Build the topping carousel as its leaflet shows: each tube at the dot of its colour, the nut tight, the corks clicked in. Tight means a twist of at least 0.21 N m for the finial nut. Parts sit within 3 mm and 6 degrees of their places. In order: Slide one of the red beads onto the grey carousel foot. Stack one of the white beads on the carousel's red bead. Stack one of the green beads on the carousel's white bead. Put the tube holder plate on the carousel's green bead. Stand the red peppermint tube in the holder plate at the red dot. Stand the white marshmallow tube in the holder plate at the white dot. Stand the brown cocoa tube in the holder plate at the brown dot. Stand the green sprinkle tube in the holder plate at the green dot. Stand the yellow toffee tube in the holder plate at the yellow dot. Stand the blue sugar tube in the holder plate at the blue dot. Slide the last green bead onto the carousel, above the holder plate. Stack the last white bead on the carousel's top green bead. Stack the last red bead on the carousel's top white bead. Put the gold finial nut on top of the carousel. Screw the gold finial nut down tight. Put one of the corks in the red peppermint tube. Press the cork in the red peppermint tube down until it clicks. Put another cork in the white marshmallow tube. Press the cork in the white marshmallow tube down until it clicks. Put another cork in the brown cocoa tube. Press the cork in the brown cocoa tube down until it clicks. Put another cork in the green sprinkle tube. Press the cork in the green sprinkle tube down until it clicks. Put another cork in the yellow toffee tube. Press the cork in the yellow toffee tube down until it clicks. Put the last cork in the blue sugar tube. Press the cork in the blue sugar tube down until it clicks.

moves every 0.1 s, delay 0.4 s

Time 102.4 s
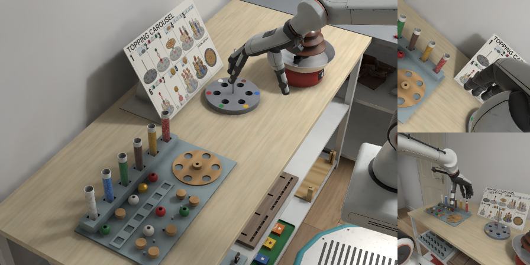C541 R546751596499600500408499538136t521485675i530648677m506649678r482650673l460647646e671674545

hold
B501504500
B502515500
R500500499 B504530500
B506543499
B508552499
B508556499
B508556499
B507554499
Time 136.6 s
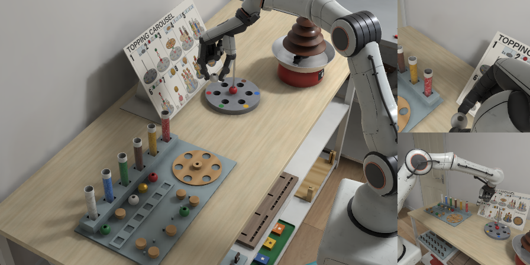C541 R516766636493593464402500520012t522543677i522589678m509564589r486561579l469559572e601691566

R520490546500508500500
R519492544500508500500
R517495537501507500500
R512499525501505500500
R506501513501503501500
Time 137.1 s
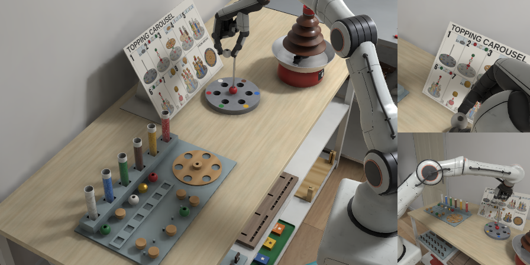C541 R527760663487593466407500536012t522543677i522589678m509564589r486561579l469559572e603703580

hold
R500500500
hold
hold
hold
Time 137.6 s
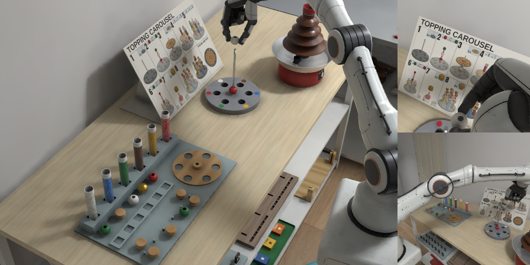C541 R532760675484593467410500543012t522543677i522589678m509564589r486561579l469559572e605713588

R500498498
R500498497
R500498497
hold
hold
R500499493
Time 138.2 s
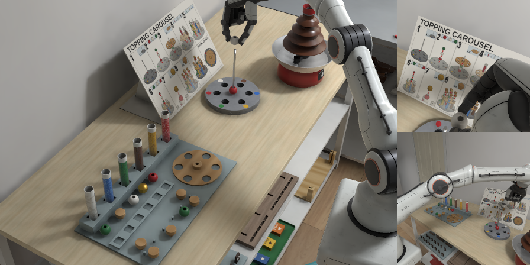C541 R532760675484593467410500543012t522543677i522589678m509564589r486561579l469559572e605712588

R501500487t501511497i501489497m500499501r500500501l500500501
R501500486t502516495i502484495
R501501489r499500500
R501502493t502517496i503483495m500501500l501500500
R501503497t501516496l501500499
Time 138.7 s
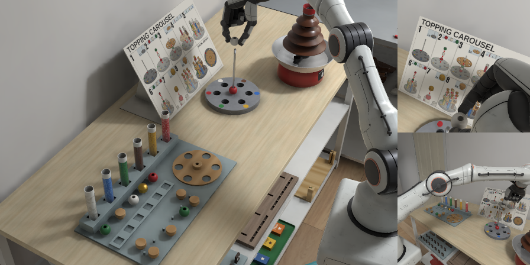C541 R532760672484593467410499543012t522543677i522589678m509564589r486561580l469559572e605708585

R501504499r500501499
R501505499
R501507498
R500511498
R499516498
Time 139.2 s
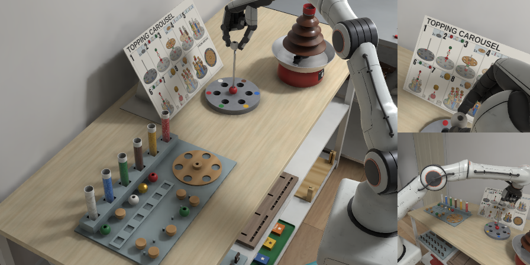C541 R532762670484593468410499543011t523544676i523588678m509564589r485561580l469559572e606705582

R500521498
R500530498
R500536498
R500539498
R500539498
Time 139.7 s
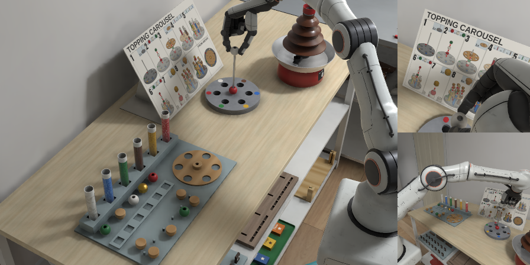C541 R532770670484593467410500543011t523544677i523588678m509564589r486561580l469559572e606705583

R500538498
R500537498
R500531498
R500523498
R500516498
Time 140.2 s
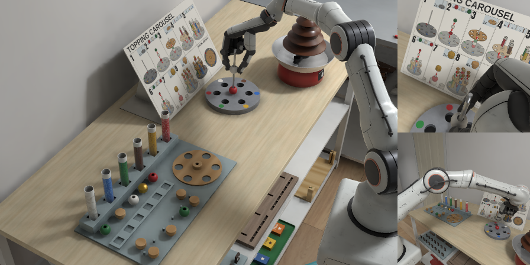C541 R532790670484593467410500543011t522544676i523588678m509564589r486561580l469559572e605709585

R500510499
R500505499
hold
hold
R500501498t501509498i501492498
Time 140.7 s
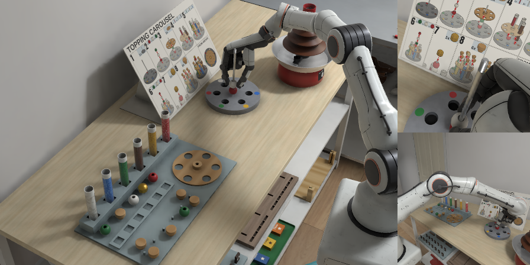C541 R532802670484593467410500543011t522544676i523588678m509564589r486561580l469559572e604712588

Rt499500500i500499500
Rt500499500i500501500
Rt500499500i500502500
Rt500499500i500502500
Rt500498500i500502500
Rt500495500i499505500m500498504r500497504l501498504
Rt500496500m500499505r500496505l500498504
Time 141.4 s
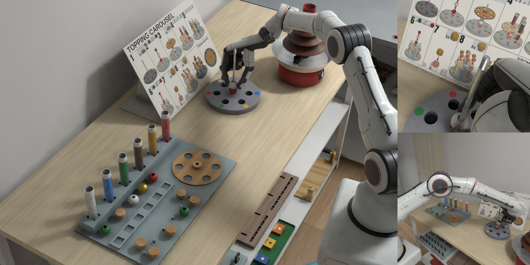C541 R532803670484593468410500543014t522542677i523589678m509564589r486561580l469559572e604712588

R501498499m500498510r500498509l501497508
Rm500500507r500500506l500499505
R501498499m500500503r500500503l501500504
Rm500500503r500500503l501500502
Rm500500503r500500503l501500502
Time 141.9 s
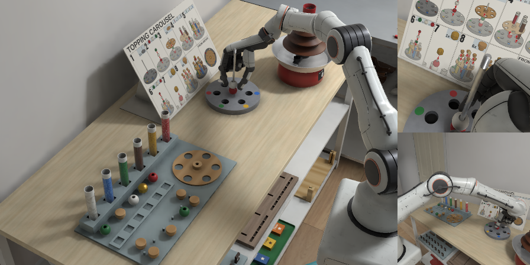C541 R532803670484593468410500543021t522537677i522595678m509563594r486558584l469557576e604712587

Rr500500503l500500503
R500492499m499500503r500500503l500500502
R500480499m499500503r500499502
R500466499m500500503l501499501
R500454499i499500500
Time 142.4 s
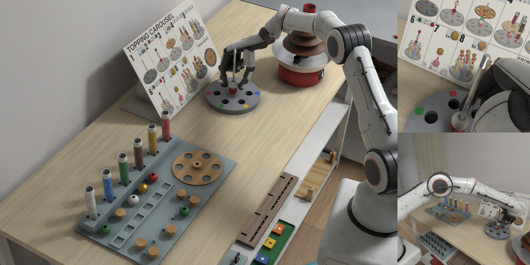C541 R532803670484593468410500543021t522537677i522596678m509562602r486558592l469556583e604712587

R499448497499499500500
R498446493
R496452488498498501500
R494458481
R492467472498497501500
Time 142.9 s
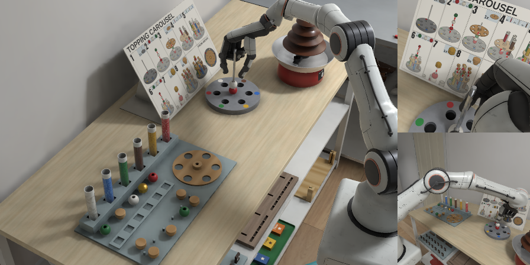C541 R532784669484593467410499543021t522537677i521596678m509562605r486557594l470555585e605707584

R489474462498497501500
R488482455498497500500
R487488450498497500500
R486493447498497500500
R486496447498497500500
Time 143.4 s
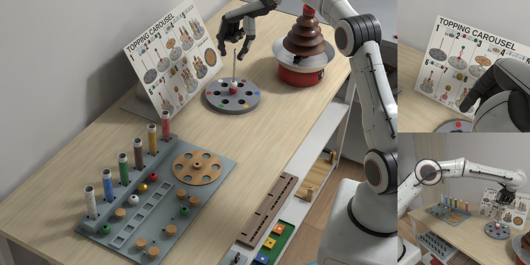C541 R528764657483592465408499540021t522537677i521596678m509562605r486557594l470555585e606696574

R487499446498497500500
R487500448499497500500
R487501448499497500500
R487502447499497500500
R487504448498497500500
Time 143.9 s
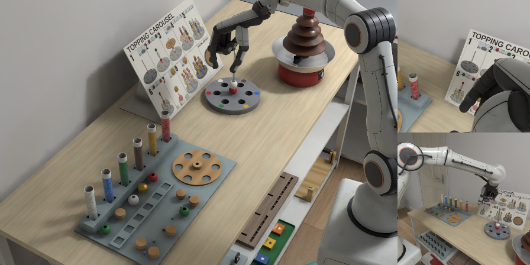C541 R520761629485591462407499536021t522537677i521596678m509562605r486557594l470555585e607683556

R487504449498497501500
R487504449499497501500
R487505448499497501500
R487506448499497501500
R487507448498497502500
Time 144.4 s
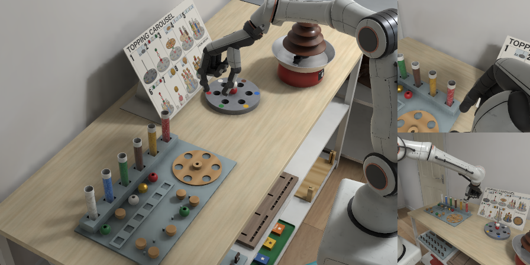C541 R513763601486590459405499531021t522537677i521596678m509562605r486557594l470555585e610676540

R488508449499497502500
R488511450499497501500
R487514450499497501500
R487517451499498501500
R488520452499498501500
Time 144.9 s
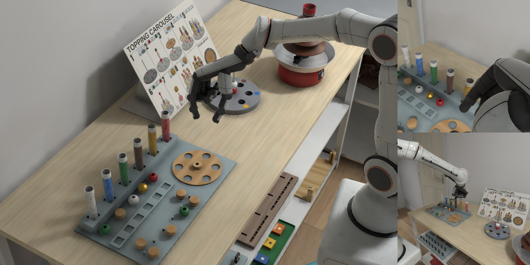C541 R505767573487590458403498525021t522537677i521596678m509562605r486557594l470555585e614673529

R488523454499498501500
R488527457499498500500
R489531460
R490536463500499500500
R492539470500499499500
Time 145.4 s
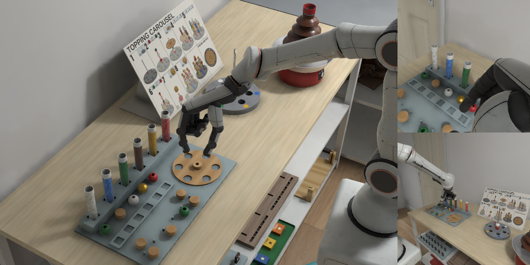C541 R498777546489589456402498521021t522537677i521596678m509562605r486557594l470555585e614672524

R495536479
R498529489
R500518497
R500507500
hold
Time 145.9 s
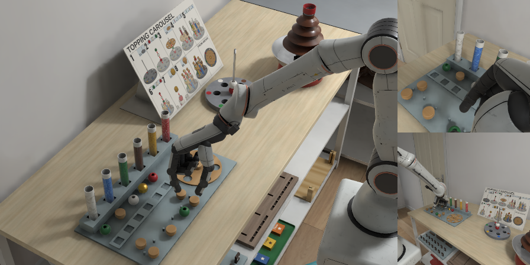C541 R493796528492589455402501518021t522537677i521596678m509562605r486557594l470555585e604674525

hold
R501499501
hold
hold
R501500501
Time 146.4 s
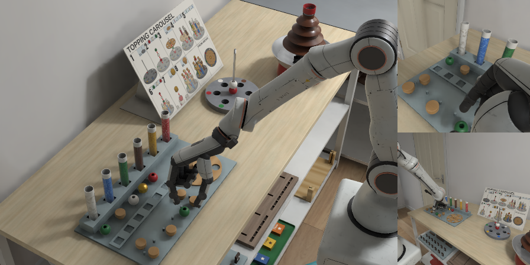C541 R493801527491589455402500519021t522537677i521596678m509562605r486557594l470555585e600675526

R501500502
hold
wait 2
R497507501
R494515502
R494519502
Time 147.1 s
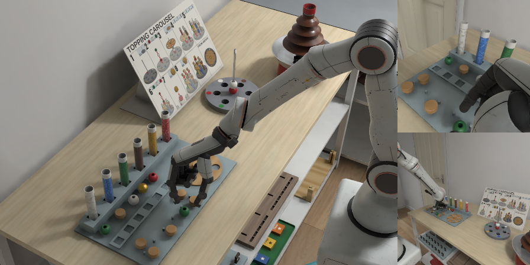C541 R493801528491589455402500519021t522537677i521596678m509562605r486557594l470555585e600675527

R497518501
R500516501
R501513501
R501507500
hold
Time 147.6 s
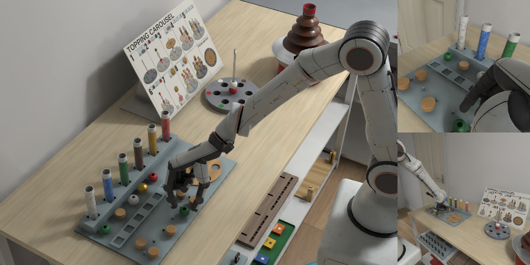C541 R490809528492589455402500518021t522537677i521596678m509562605r486557594l470555585e593678529

R501499500
hold
Rt500503500i500497500
Rt499506500i500494500
hold
Rt499505500i500494500
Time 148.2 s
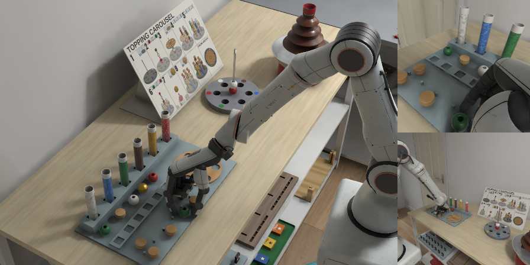C541 R490813529491589455402500519021t522537677i521596678m509562605r486557594l470555585e591680531

Rt500502499i500497499
Rt501505498i501494498m500500497r500501497l500501497
R501498500t500504499i500496499m500499495r500500496l501500496
R501489500m500500495r500500496l501500496
R501479501m500500496r500500496l500501497
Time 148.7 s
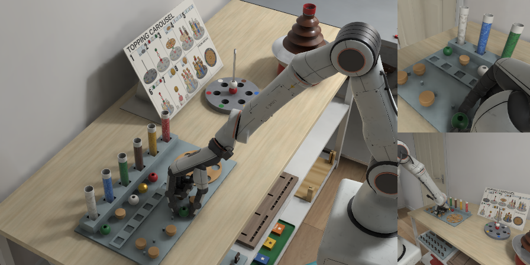C541 R490813529491589455402500519012t521543677i522590678m509562605r486557594l470555585e591680531

R503475507500501500500m500501496r500501497
R505475516t501505499i501496499r500501497l500501498
R509475529499502500500i501495499m500500497r500501497l500501498
R513475540499503501500t501506498m500500497r500501497l500501497
R515477546499504501500t500507498i500494498m500500496r500501497l500501497
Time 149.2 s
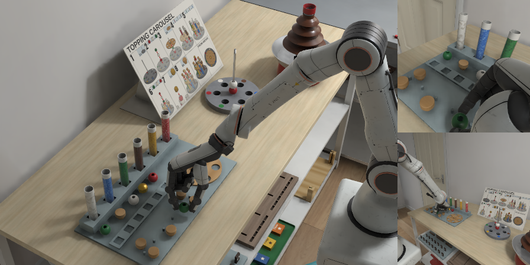C541 R491806530491589456402499519012t521543677i522589678m509562599r486557588l470557579e596677529

R515478548500504500500t500507498i500493498m500500496r499501497l501501497
R516480550500504500500i501493498m500501496r499501497l501501497
R516481550499504500500r500501497l500501498
R516482550499504499500m500501498r500502498
R516482549500504499500
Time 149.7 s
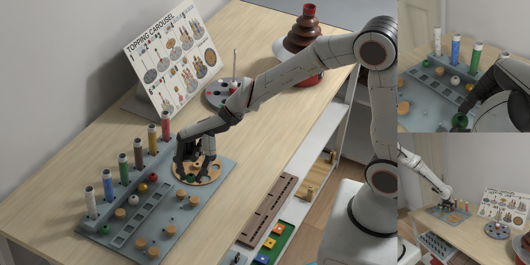C541 R497793550486589456403498526011t521543676i522589678m510563593r486559583l469558575e605675530

R516482551500504499500
R515483551500504499500
R515483549500504499500
R515483549501504499500
R515483550501504500500
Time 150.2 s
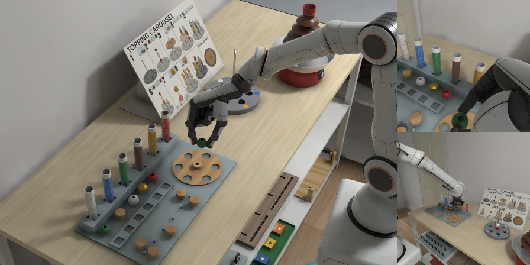C541 R505783578483588456406498533012t521543676i522589678m510564590r486561580l469559573e608675535

R515484550500504500500
R516484549500504499500
R516483549501505499500t501506499i500495499r500501499
R515484548501505500500t501505499m499500501r499500500
R515485548500504500500t501506499r500500501l501499501
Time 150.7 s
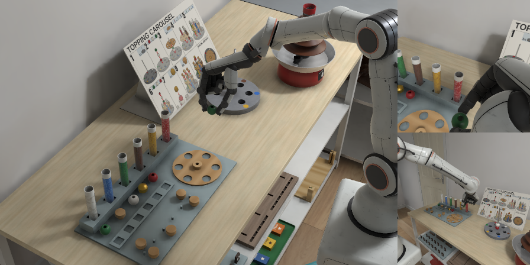C541 R513774605480588457409499541012t521543676i522589678m510564590r486561580l469559573e608677544

R516486549500504500500i501493498
R516486550501504500500i501494498r500500499l501500500
R515487549501504500500t501505499r499500500l501500500
R515488550501505500500t501506499
R516490550501505500500t501507498i501494498
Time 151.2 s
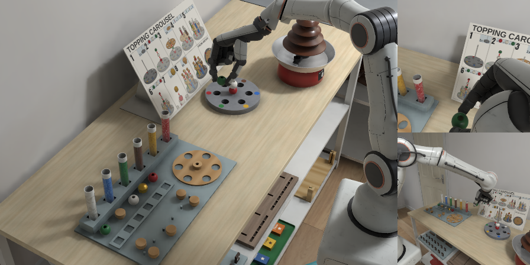C541 R522766632477588459412500548012t522544676i522589678m509564591r486561581l469559574e608683557

R516491549501504500500m500500499r500500499l500500499
R515494547501504500500
R513496543501504500500i500493499r500501498l500501499
R509500531501503500500m500500499
R506502518501502500500
